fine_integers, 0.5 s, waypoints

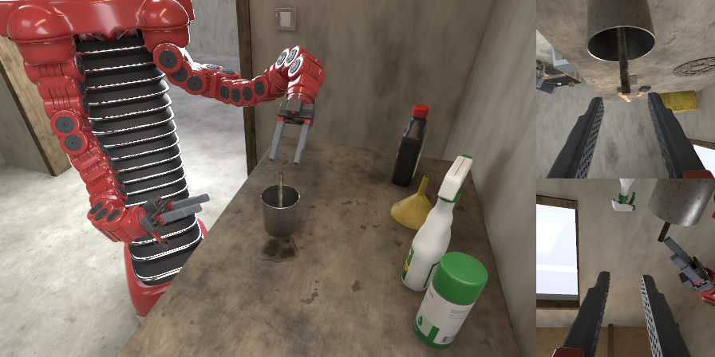R 698 90 1011, 52 75 41, -79 61 -11, 32. L 715 296 1085, 60 -57 -57, 69 72 1, 46. Camera 1273 3 1462, -75 33 -57, 42 91 -2
69752,9035,101114,-6080,10079,7494,3212,71471,29577,108453,8289,20463,-4219,4586

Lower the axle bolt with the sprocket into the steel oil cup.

69745,9022,101122,-6075,10086,7493,3212,68857,31989,112314,8379,20435,-4285,4586
